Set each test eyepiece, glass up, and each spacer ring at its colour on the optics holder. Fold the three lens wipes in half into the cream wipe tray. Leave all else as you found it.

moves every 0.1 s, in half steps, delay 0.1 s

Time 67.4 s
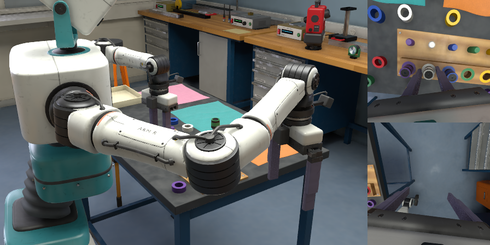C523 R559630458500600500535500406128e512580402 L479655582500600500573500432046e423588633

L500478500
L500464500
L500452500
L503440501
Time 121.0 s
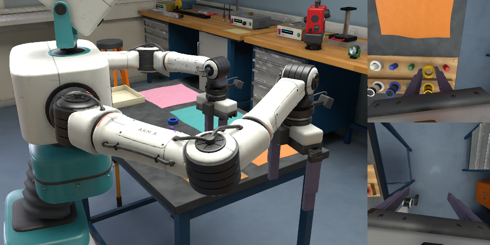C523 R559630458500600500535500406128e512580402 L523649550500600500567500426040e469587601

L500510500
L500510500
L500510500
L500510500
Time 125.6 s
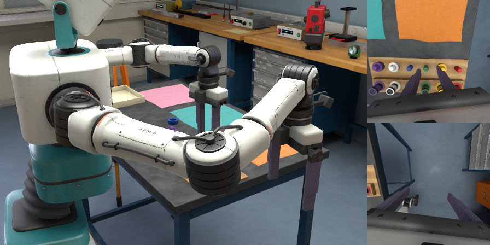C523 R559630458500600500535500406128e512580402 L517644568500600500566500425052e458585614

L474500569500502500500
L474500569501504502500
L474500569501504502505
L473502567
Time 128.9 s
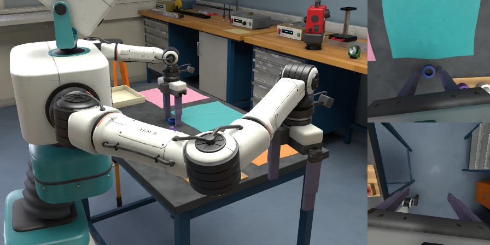C523 R559630458500600500535500406128e512580402 L487662641500600500561500420060e413587635

L500500500500500500494
hold
hold
hold
L500498500500500500494
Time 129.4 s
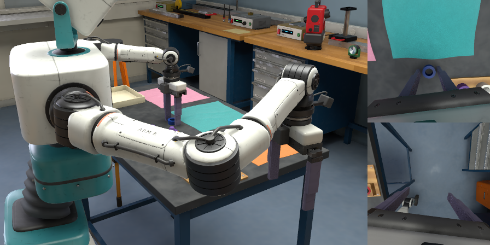C523 R559630458500600500535500406128e512580402 L487662641500600500561500421054e413587635

hold
L500500500500500500494
hold
L498500501500500500494
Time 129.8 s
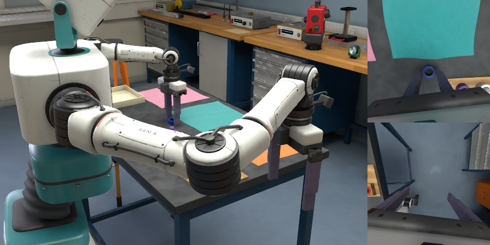C523 R559630458500600500535500406128e512580402 L487662641500600500561500421042e413587635

hold
L500500500
hold
L500500500500500500494
L500500500
hold
L500498500
L500488500
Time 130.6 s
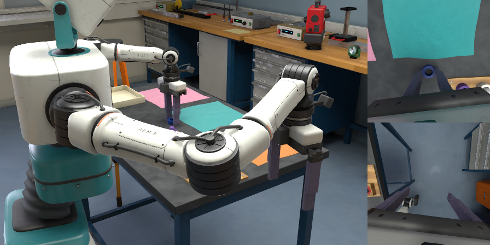C523 R559630458500600500535500406128e512580402 L487662641500600500561500421040e413587635

L500474500
L500458500500498500500
L501446497
L505434488500498500500
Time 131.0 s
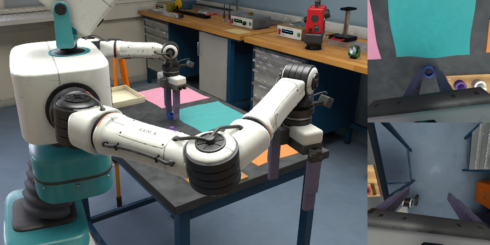C523 R559630458500600500535500406128e512580402 L487653641501600500561500421040e412585636

L507432475
L514452451500498500500
L520476431
L523494421499498503500
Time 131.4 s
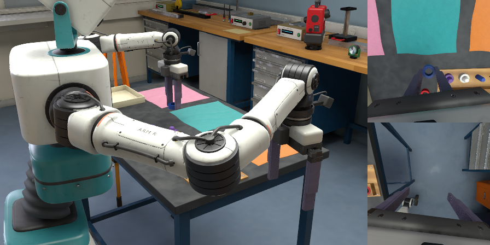C523 R559630458500600500535500406128e512580402 L490643631501600500563500422040e415583635

L522498417499496503500
L522500417
L522500419499498498500
L522500419
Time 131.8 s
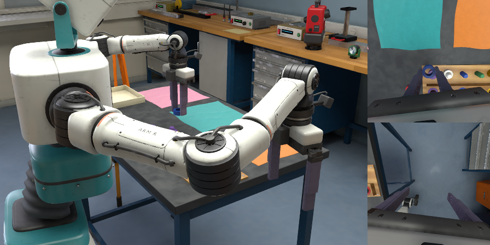C523 R559630458500600500535500406128e512580402 L495642613500600500564500423040e424584634

L522500419498498501500e548500485
L522500419498496501500e553500481
L524500419e552502479
L522502419500498500500e551502477
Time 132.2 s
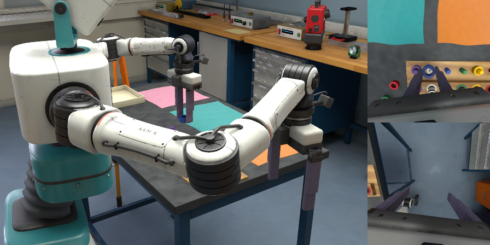C523 R559630458500600500535500406128e512580402 L501643595500600500566500425040e435584630

L521502422500498500500
L518512433
L515524449500498500500
L508528472
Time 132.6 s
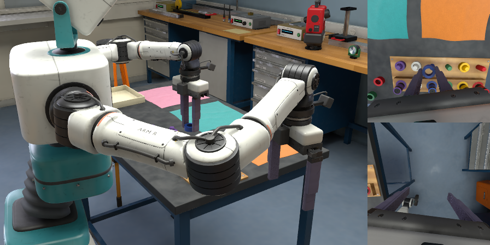C523 R559630458500600500535500406128e512580402 L505645581500600501567501426040e445586624

L501524491
L499514498497500499500
hold
L501500502
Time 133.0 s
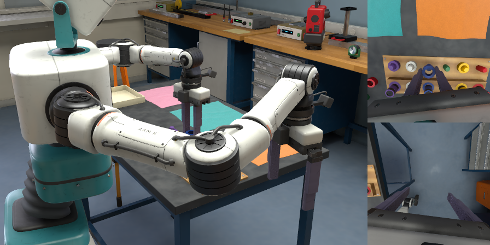C523 R559630458500600500535500406128e512580402 L505649579500600500567500426040e445587624

hold
hold
L500504500
L500508500
L500510500
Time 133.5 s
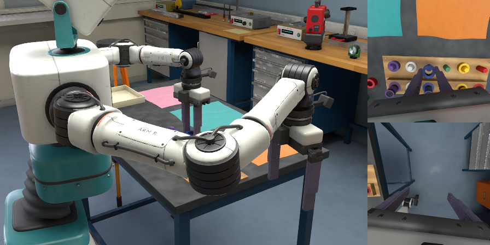C523 R559630458500600500535500406128e512580402 L505650579500600500567500426040e445588624

L502510499
L502510499
L500510500
L498510501
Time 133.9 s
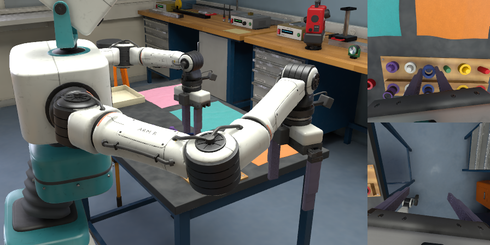C523 R559630458500600500535500406128e512580402 L506652579500600500567500426040e445589624

L498510501
L500510500
L500510500
L500510500
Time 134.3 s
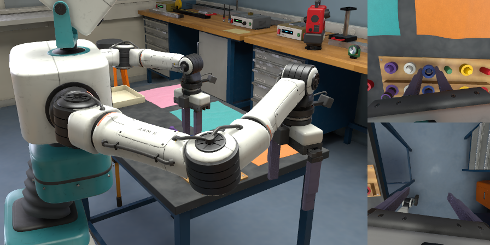C523 R559630458500600500535500406128e512580402 L505654579500600500567500426040e445590624

L500510500
L500508500
L500508500
L500510500
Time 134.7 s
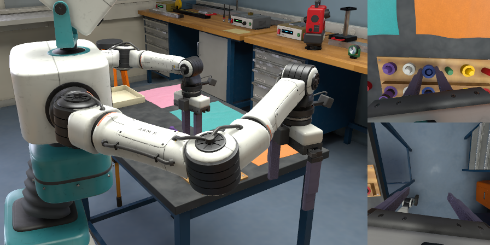C523 R559630458500600500535500406128e512580402 L505656579500600500567500426040e445591624

L500510500
L500510500
L500510500
L500510500
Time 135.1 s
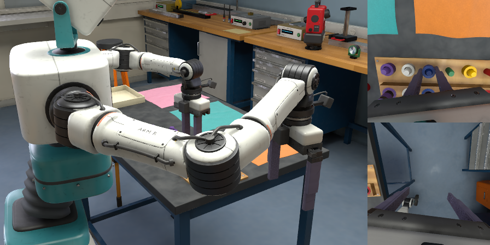C523 R559630458500600500535500406128e512580402 L505659580500600500567500426040e444592624

L500510500
L500510500
L500508500
L500508500
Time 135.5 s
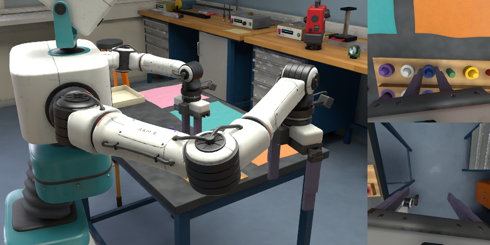C523 R559630458500600500535500406128e512580402 L505660580500600500567500426040e444592624

L500500500
hold
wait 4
L500500500500500500512
hold
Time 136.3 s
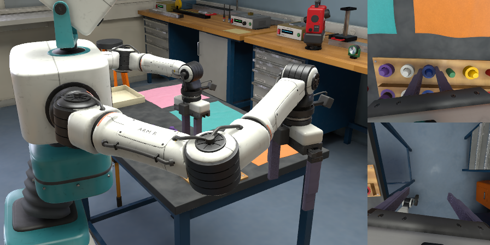C523 R559630458500600500535500406128e512580402 L505660580500600500567500426040e444592624

hold
hold
hold
hold
L500490500
